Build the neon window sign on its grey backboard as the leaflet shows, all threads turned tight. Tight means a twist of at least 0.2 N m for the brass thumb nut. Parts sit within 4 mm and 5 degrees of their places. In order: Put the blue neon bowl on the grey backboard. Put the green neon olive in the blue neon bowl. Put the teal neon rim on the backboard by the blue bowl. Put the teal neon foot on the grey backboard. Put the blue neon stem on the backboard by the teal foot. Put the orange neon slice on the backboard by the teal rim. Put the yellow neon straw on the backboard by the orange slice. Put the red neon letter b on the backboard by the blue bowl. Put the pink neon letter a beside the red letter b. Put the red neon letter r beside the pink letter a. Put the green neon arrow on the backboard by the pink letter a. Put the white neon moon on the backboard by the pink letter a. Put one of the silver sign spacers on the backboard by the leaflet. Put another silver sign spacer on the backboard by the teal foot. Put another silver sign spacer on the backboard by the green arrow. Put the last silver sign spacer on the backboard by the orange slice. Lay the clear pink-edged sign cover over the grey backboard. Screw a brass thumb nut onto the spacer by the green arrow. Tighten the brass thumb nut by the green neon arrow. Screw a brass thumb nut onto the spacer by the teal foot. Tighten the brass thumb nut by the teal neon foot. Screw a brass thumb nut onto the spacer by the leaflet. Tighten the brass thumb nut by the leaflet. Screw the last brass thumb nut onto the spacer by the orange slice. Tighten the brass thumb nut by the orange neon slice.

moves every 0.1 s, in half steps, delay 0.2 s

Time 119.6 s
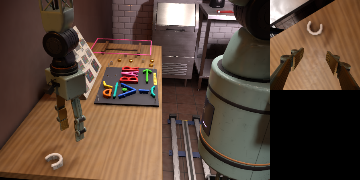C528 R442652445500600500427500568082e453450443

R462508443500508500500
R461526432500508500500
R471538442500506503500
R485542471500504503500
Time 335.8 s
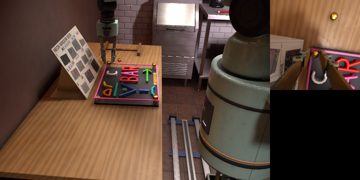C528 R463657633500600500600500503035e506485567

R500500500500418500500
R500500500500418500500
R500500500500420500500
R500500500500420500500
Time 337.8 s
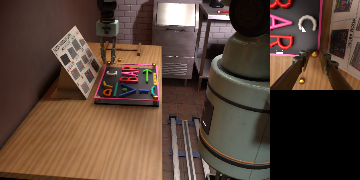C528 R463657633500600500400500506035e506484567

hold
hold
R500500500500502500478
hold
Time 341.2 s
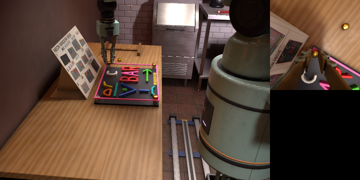C528 R463657632500600500596500528026e506485567

R499500502502580501500
R499500502502582501500
R499500502502582501500
R499500502502582501500
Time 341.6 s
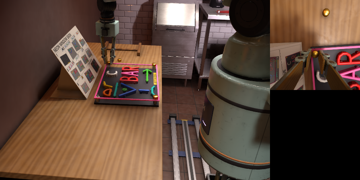C528 R463657632501600500595499467026e506485567

R499500502502582501500
R499498502502582501500
R499498502502580501500
R499498502502582501500
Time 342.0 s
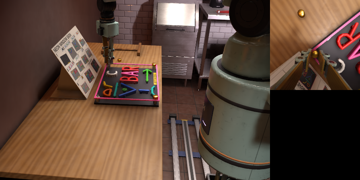C528 R463657632501600500558500419026e506485567

R499498502502582501500
R499498502502580501500
R499498502502580501500
R499498502502582501500
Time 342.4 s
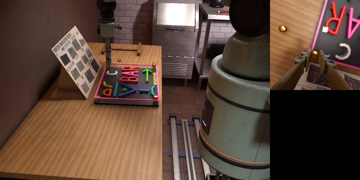C528 R463657633501600500494500400026e506485567

R499498502502582501500
R499498502502570501510
R499498502502540501509
R500498500500514500500
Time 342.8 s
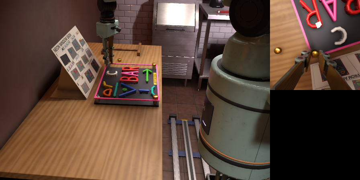C528 R463657633500600500444500417026e506485567

hold
hold
hold
R500502500500466500500
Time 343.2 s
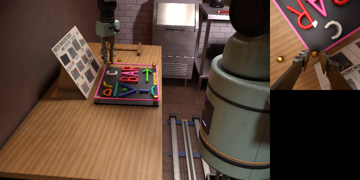C528 R463657633500600500430500429035e506485567

R500502500500432500500
R500500500500418500500
R500500500500418500500
R500500500500418500500
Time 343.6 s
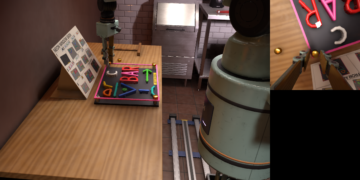C528 R463657633500600500456500410035e506485567

R500500500500418500500
R500500500500420500500
R500500500500420500500
R500500500500418500500
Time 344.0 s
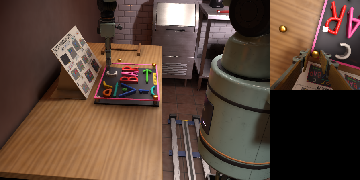C528 R463657633500600500523500403035e506485567

R500500500500418500500
R500500500500418500500
R500500500500420500500
R500500500500420500500
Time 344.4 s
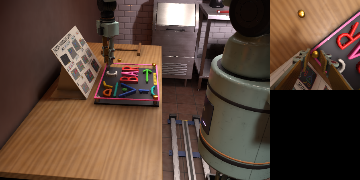C528 R463657633500600500569500428035e506485567

R500500500500420500500
R500500500500420500500
R500500500500418500500
R500500500500418500500
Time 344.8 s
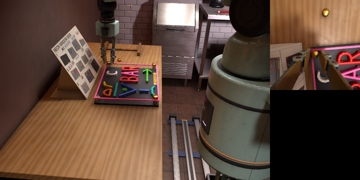C528 R463657633500600500598500480035e506485567

R500500500500418500500
R500500500500420500500
R500498500500420500500
R500500500500420500500
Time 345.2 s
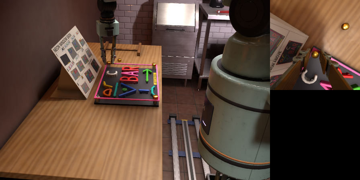C528 R463657633500600500591500540035e506485567

R500500500500418500500
R500500500500418500500
R500500500500418500500
R500500500500420500500
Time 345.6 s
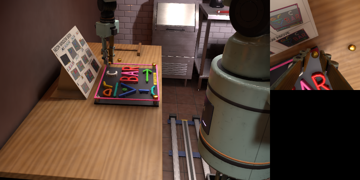C528 R462657633500600500552500585035e506485567

R500500500500420500500
R500500500500420500500
R500500500500438500500
R500500500500470500500
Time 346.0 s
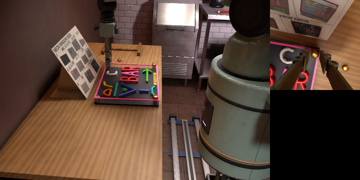C528 R462657633500600500494500600035e506485567

R500500500500492500500
hold
R500500500500502500478
hold
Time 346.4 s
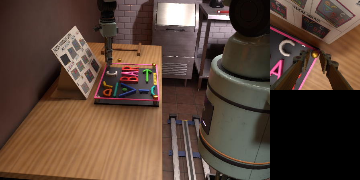C528 R462657633500600500472500596035e506485567

hold
hold
hold
hold
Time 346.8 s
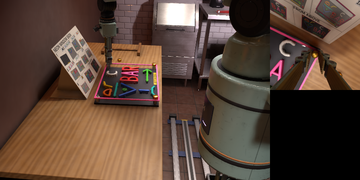C528 R463657632500600500473500596026e506485567

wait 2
R499500502500534500500
R499500502500568500500
R499500502502582501500
R500500500500582500500
R500500500500582500500
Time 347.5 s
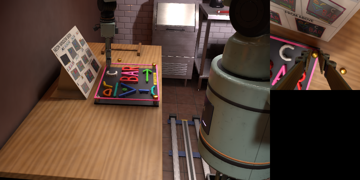C528 R463657633500600500505500600025e506485567

R500500500500584500500
R500500500500582500500
R500500500500582500500
R500500500500582500500
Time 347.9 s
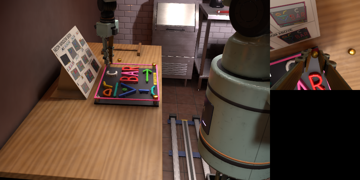C528 R463657633500600500556500583025e506485567

R500500500500582500500
R500500500500582500500
R498500499500582500500
R498500499500582500500
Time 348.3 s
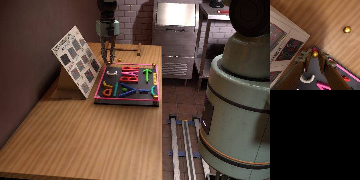C528 R463657633500600500593500536025e506485567

R498500499500582500500
R498500499500582500500
R497500500500582500500
R497500500499582502500
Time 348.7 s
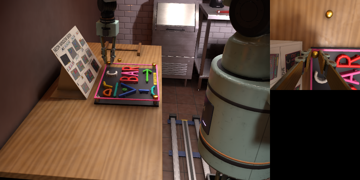C528 R463657633500600500595500468025e506485567

R497500500499584502500
R497500500500584500500
R497500500502584501500
R499500502502584501500
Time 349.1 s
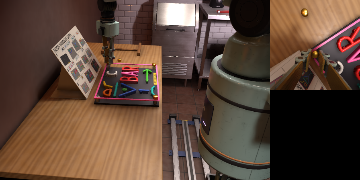C528 R463657633500600500565500424026e506485567

R499500502502568501500
R499498502500536500500
hold
hold
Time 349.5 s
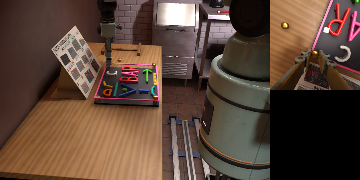C528 R462657632500600500513500401025e506485567

R502498501500536500500
R502498501500568500500
R500500500500558500500
R499500502500526500500
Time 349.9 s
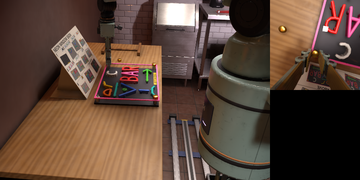C528 R463657633500600500492500400026e506485567

hold
hold
R500500500502500501512
hold
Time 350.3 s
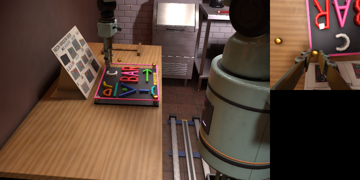C528 R463657633501600500474500403026e506485567

hold
hold
hold
hold
